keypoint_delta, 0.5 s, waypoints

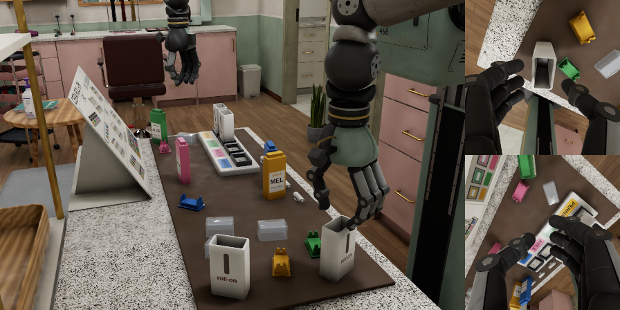R -156 249 1258, 0 100 -1, 59 1 81, 18, tips 0 -19 145, 23 17 147, 0 17 146, -23 16 146. L 169 339 613, 1 100 0, -68 0 73, 48, tips 0 34 144, 23 -32 146, 0 -32 146, -23 -32 146. Base. Camera 1231, -1 37 93, 100 3 0

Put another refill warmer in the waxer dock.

R500500500497500496502500503t500500500i500500500m500500500r500500500 L500532500496500503502501497t500500500i500500500m500500500r500500500 B500500500
